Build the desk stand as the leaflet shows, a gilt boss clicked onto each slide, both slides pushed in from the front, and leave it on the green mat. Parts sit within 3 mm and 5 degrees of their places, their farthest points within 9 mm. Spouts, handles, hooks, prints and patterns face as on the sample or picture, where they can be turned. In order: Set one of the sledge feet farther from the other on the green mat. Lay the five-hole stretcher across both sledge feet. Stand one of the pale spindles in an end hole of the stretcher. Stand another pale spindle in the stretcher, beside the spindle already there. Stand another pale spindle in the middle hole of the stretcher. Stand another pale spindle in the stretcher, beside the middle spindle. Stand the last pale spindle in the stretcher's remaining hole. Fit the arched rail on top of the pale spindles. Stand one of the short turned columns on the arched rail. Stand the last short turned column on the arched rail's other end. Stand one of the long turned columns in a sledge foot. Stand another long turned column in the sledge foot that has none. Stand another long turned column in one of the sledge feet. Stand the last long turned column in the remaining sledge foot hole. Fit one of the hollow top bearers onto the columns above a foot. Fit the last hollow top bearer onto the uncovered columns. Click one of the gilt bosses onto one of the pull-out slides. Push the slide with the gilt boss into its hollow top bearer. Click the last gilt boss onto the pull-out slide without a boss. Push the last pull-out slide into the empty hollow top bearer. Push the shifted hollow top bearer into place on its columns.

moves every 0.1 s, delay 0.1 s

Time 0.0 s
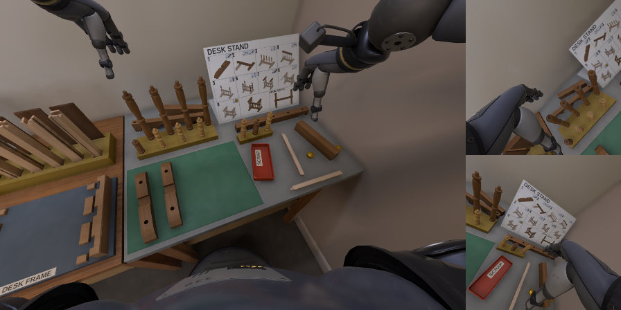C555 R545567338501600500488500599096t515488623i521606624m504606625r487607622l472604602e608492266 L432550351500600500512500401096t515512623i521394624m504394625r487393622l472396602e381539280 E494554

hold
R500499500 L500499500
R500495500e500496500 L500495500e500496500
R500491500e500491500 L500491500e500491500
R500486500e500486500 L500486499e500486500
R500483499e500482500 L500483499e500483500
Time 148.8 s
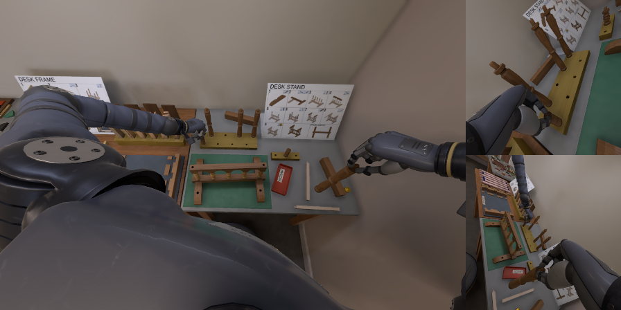C562 R577596291495600507434491575000t515538624i516559626m507544567r490541560l479540554e616603217 L460678369506600506435508425000t515463624i516443625m507456566r490460558l479460553e397574317 E527562

L499474494501503500500m500500497r499499499
L499464487501505500500
L499458480500507500500
L500457473499508500500m500499499r500499499l500499499
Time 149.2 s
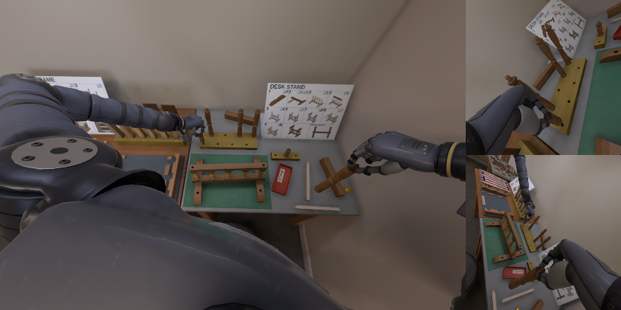C562 R577596291495600507434491575000t515538624i516559626m507544567r490541560l479540554e615603216 L460666365506600507431509428000t515463624i516443625m507456563r490459557l478459552e392566316 E527562

L501458469499509500500
L501462464500511500500
L502465460500512500500
L502469456500513500500
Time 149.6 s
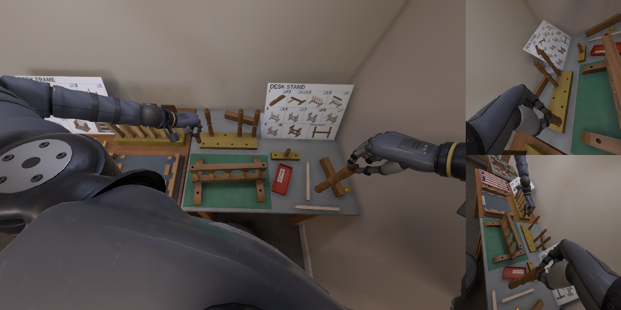C562 R577596291494600507434491575000t515538624i516559626m507544567r490541560l479540554e615603217 L461647349507600506420509441000t515463624i516443625m507455562r490458556l478458551e381553303 E527562

L502472455499515500500
L501478455499517500500
L500483457500518500500
L499489462500518500500
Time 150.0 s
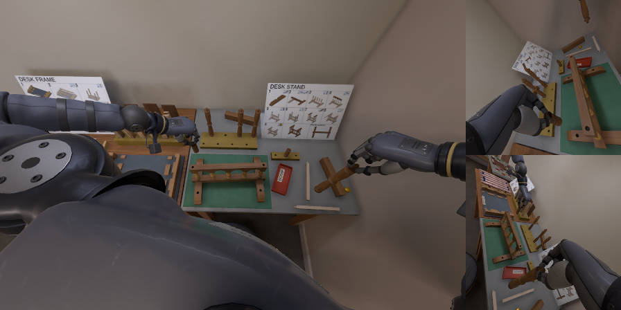C562 R577596291494600507434491575000t515538624i516559626m507544567r490541560l479540554e616603217 L461637333508600504410509458000t515463624i516443625m507455562r490458556l478458551e376550293 E527562

L497494467500518500500
L496499475499516500500
L497503483499513500500
L498505491500508500500
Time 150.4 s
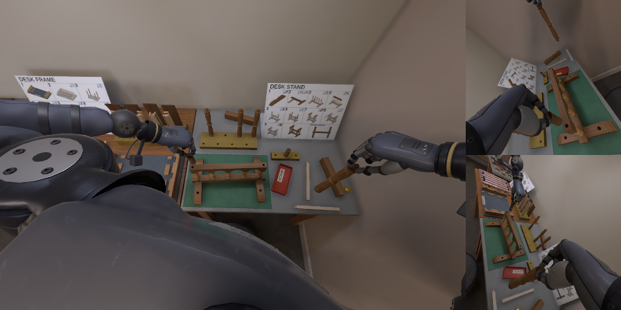C562 R577596291495600507434491575000t515538624i516559626m507544567r490541560l479540554e615603217 L460635320509600502402509480000t515463624i516443625m507455562r490458556l478458551e374545286 E527562

L499505496
L499502499500501500500
L500501500
L500500500
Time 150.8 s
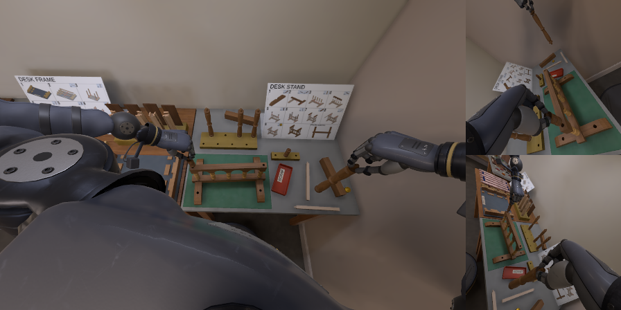C562 R577596291495600507434491575000t515538624i516559626m507544567r490541560l479540554e615603217 L460637318509600502402509485000t515463624i516443625m507455562r490458556l478458551e374545286 E527562

hold
hold
L499501500
hold
L498503500
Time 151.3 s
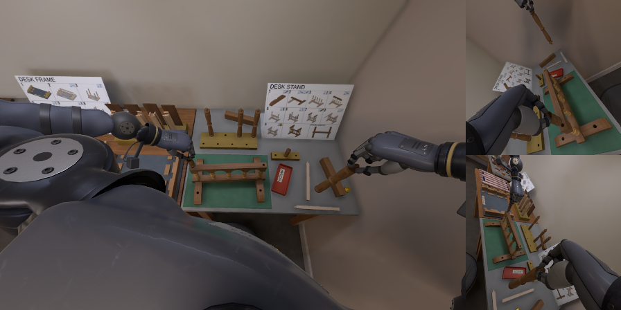C562 R577596291495600507434491575000t515538624i516559626m507544567r490541560l479540554e615603217 L459637318509600502402509485000t515463624i516443625m507455562r490458556l478458551e374545286 E527562

L497504500
L498505500
L499505500
L499506500
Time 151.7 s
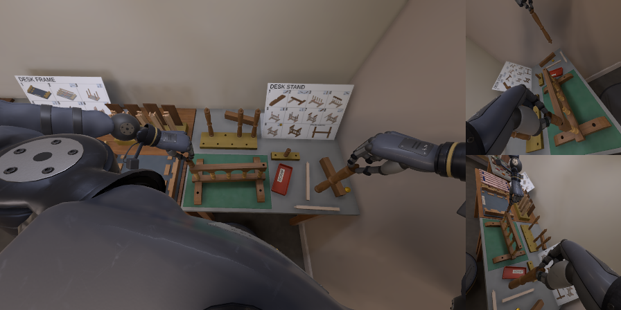C562 R577596291495600507434491575000t515538624i516559626m507544567r490541560l479540554e616603217 L459639318509600502402509485000t515463624i516443625m507455562r490458556l478458551e374546287 E527562

L499505500
L500504500
L500502500
hold
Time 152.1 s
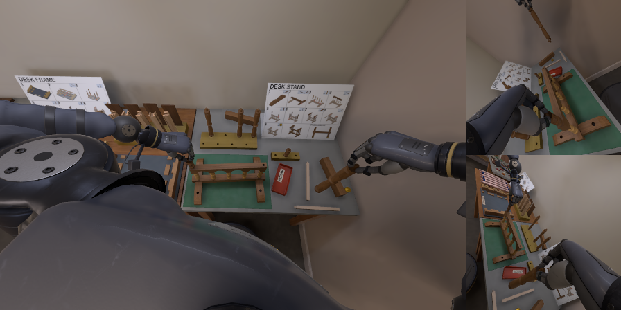C562 R577596291495600507434491575000t515538624i516559626m507544567r490541560l479540554e615603217 L458640318509600502402509485000t515463624i516443625m507455562r490458556l478458551e374546288 E527562

hold
L500503500
L500505500500500501500
L501508500500500502500
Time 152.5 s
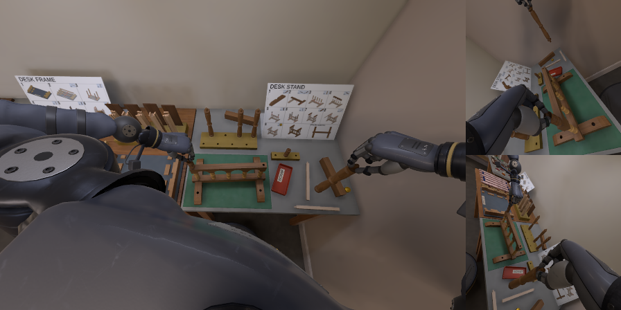C562 R577596291495600507434491575000t515538624i516559626m507544567r490541560l479540554e615603217 L459641318509600502402509485000t515463624i516443625m507455562r490458556l478458551e375546289 E527562

L501510501500500502500
L499513501
L498514501500500501500
L497516500
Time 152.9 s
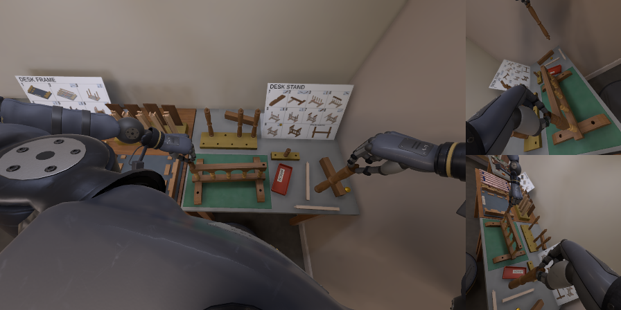C562 R577596291495600507434491575000t515538624i516559626m507544567r490541560l479540554e615603217 L459643319507600502401507485000t515462623i516442625m507455562r490458556l478458551e375547292 E527562

L497517500
L497517501
hold
hold
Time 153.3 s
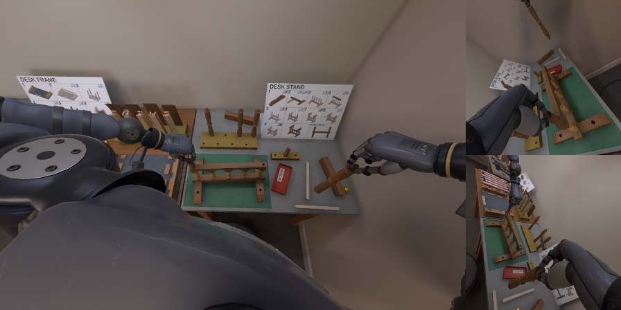C562 R577596292494600507434491575000t515538624i516559626m507544567r490541560l479540554e615604218 L459643320507600503401507485000t515462623i516442625m507455562r490458556l478458551e375547293 E527562

hold
L497515501
L498511501
L499506501
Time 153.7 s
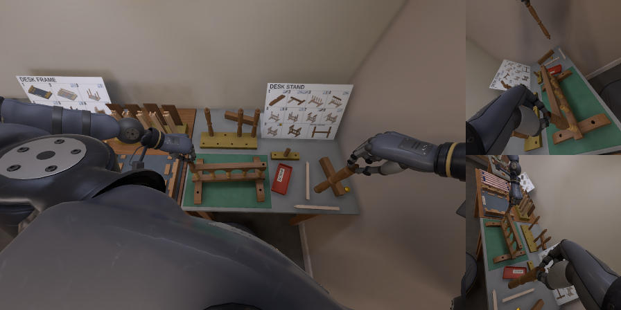C562 R577596291494600507434491575000t515538624i516559626m507544567r490541560l479540554e615603218 L459643319507600503401507485000t515462623i516442625m507455562r490458556l478458551e375547292 E527562

L500501500t501495499i501505499r500499500
L501499500t500498499i500502499
L501499500t500501500i500499500r500501500
Lt500502500i500498500r500501500
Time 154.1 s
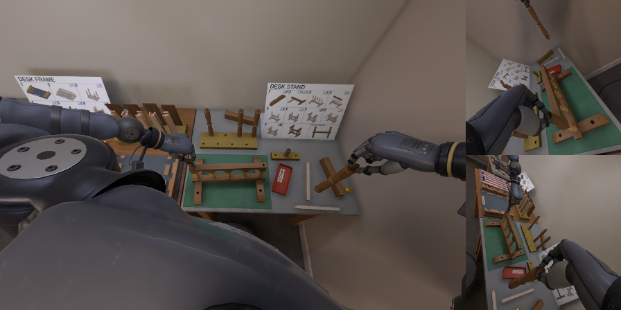C562 R577596291495600507434491575000t515538624i516559626m507544567r490541560l479540554e616603217 L459642318506600502401506485000t515464624i516442625m507455562r490457556l478458551e375547290 E527562

Lt500503500i500496500
L500497500i499496500
L500493500i499498500
L500483500t500503500i499498500m500500502r500502502l500501501
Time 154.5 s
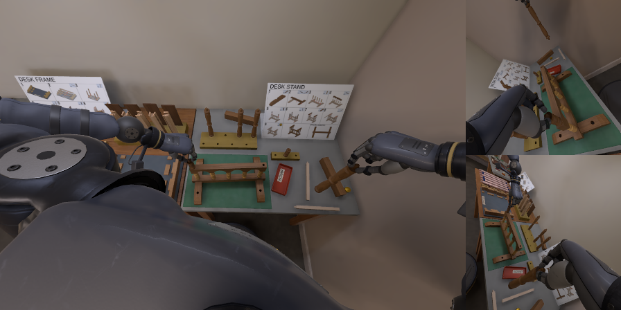C562 R577596291495600507434491575000t515538624i516559626m507544567r490541560l479540554e615603217 L459642318506600502401506485005t515466624i516438625m507455562r490458556l478458551e375547290 E527562

L500475500m500501507r500501506l501502505
L500476499t501503500m500501505r500501505l500501504
L500481499m500501507l501501506
L501490500m499500505r500500502
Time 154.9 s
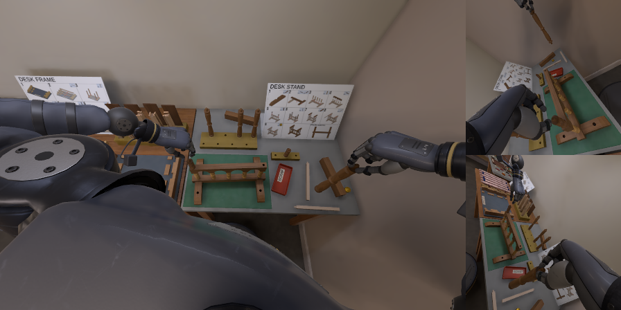C562 R577596291495600507434491575000t515538624i516559626m507544567r490541560l479540554e616603217 L459632318506600502401506485008t515469624i515436625m507456568r490460561l478460555e374544285 E527562

L500497501m499500505r500500502l501501503
Lr500500502l500500502
Lt500501501m500500502r500500502
Lr500500502l500500501
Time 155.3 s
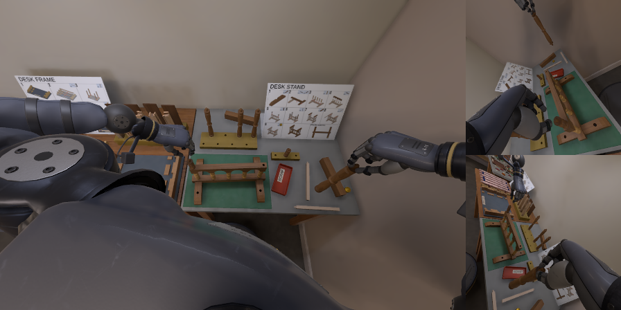C562 R577596291495600507434491575000t515538624i516559626m507544567r490541560l479540554e615603216 L459631318506600502401506485009t515470624i515436625m506457573r490460564l479461559e373543283 E527562

Lr500500502
hold
L501500500500501501500
L502501502500503501500
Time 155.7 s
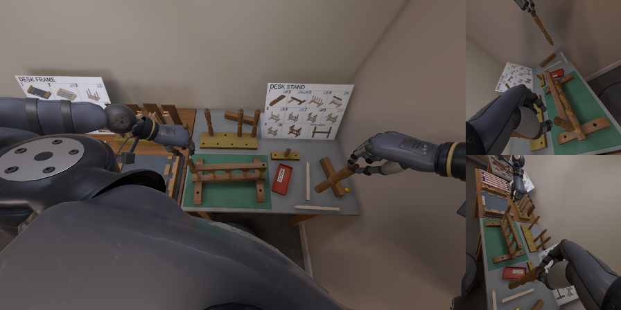C562 R577596291495600507434491575000t515538624i516559626m507544567r490541560l479540554e615603217 L459631318506600502401506486009t515471625i515436625m506457574r490460566l479461560e373543283 E527562

L503501503501504502500
L504501505502506503500
L506501506502508503500e505502516
L508502507503509503500e508503520
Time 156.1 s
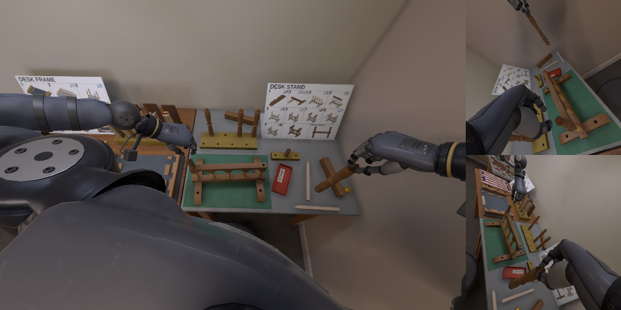C562 R577596291495600507434491575000t515538624i516559626m507544567r490541560l479540554e616603217 L460631320503600503400503493009t515471625i515436625m506457574r490460566l479461560e374544286 E527562

L511502507503510503500e508504521
L514502509504512503500e509510522
L518502510504512503500e511513524
L521502509504512503500e513516526
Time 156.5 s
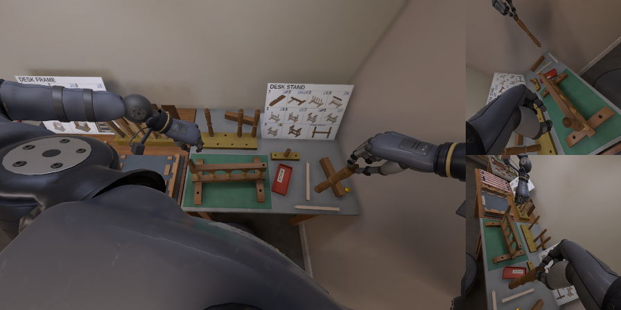C562 R577596291495600507434491575000t515538624i516559626m507544567r490541560l479540554e615603216 L465632324499600508400499509009t515471625i515436625m506457574r490460566l479461560e377547295 E527562

L524501509504513502500e514516526
Re500501500 L527501509504512500500e515522524
L530501509505511499500e516527521
L533501507504510498500e517535518
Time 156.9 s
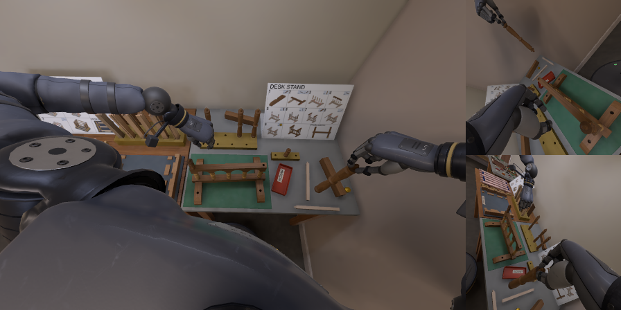C562 R577596291495600507434491575000t515538624i516559626m507544567r490541560l479540554e615603216 L475633328499599514403495525009t515471625i515436625m506457574r490460566l479461560e383553306 E527562

L534499508504508496500e517536514
L531498509503506496500e516537509
L529498509503504495500e517541504
L525498509502501495500e515543497
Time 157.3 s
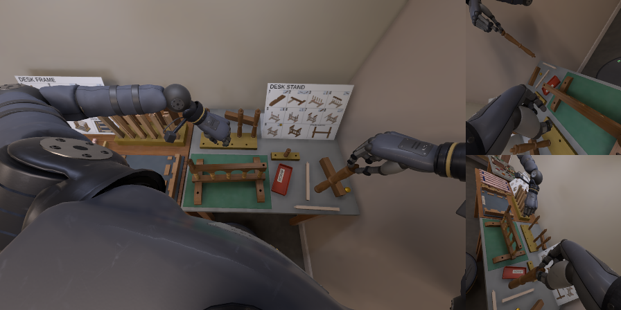C562 R577596291495600507434491575000t515538624i516559626m507544567r490541560l479540554e615603217 L491632332507598519407499537009t515471625i515436625m506457574r490460566l479461560e392573312 E527562

L519499510501498495500e514542492
L513501511500496495500e513541486
L507503513499493496500e512540481
L501505513498491496500e511538477
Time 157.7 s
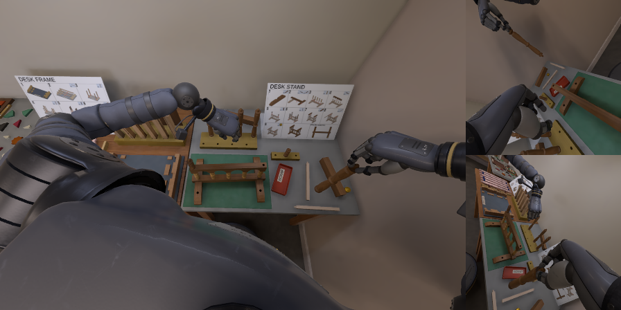C562 R577596291494600507434491575000t515538624i516559626m507544567r490541560l479540554e615603217 L497633336512597519406505533009t515471625i515436625m506457574r490460566l479461560e396587309 E527562

L494508513497490497500e509535474
L487510511496489498500e508532471
L481513510495488499500e508528469
L477515508495488500500e507524468
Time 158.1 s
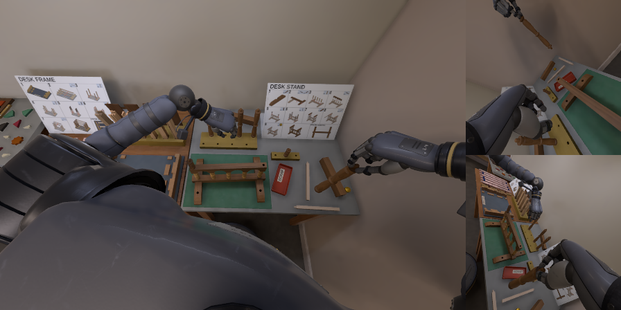C562 R577596291494600507434491575000t515538624i516559626m507544567r490541560l479540554e615603217 L494636341513598516402510518009t515471625i515436625m506457574r490460566l479461560e400602298 E527562

L474517505494488501500e506520469
L473518502494489502500e505517470
L473517500494489502500e505514472
L473516499495490502500e504511474
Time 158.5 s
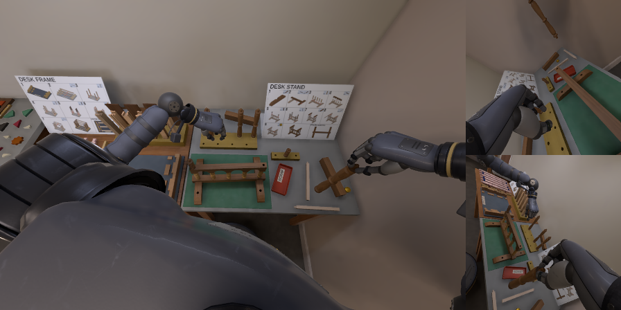C562 R577596291494600507434491575000t515538624i516559626m507544567r490541560l479540554e615603217 L482644343510599509401510500009t515471625i515436625m506457574r490460566l479461560e403611285 E527562

L476514497495492502500e503508478
L480512496496493502500e502506482
L484509496497495502500e502504486
L489506498498497502500e501502491
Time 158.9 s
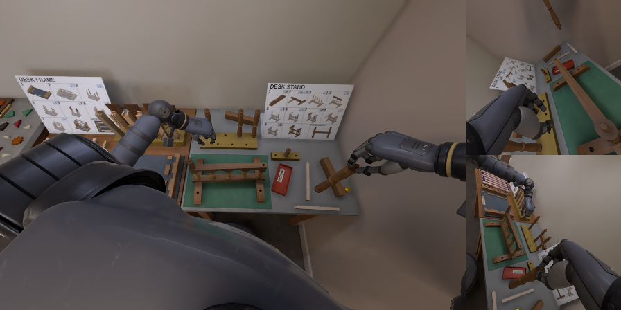C562 R577596291495600507434491575000t515538624i516559626m507544567r490541560l479540554e615603217 L473649341507600503401508487009t515471625i515436625m506457574r490460566l479461560e404615275 E527562

L494503499e500501496
hold
L500500500500500500500
hold
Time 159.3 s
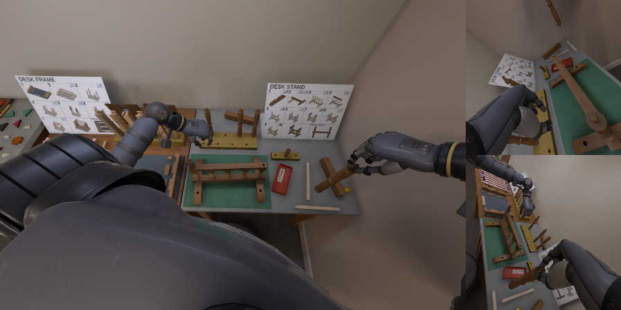C562 R577596291495600507434491575000t515538624i516559626m507544567r490541560l479540554e615603217 L470651341506600502401506486009t515471625i515436625m506457574r490460566l479461560e404615272 E527562

hold
L508500501
L518502502
L533504504
